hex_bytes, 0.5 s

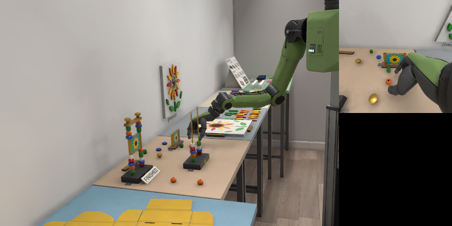R 91 504 1654, -31 87 -39, -78 0 62, 28, tips 15 17 124, 15 76 126, 7 43 74, -10 40 66. Base. Camera 554, -1 22 97, 100 6 0

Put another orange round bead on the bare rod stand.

8628318FF82F8047BDCE37FF84B800800796800800800800800800800800800800
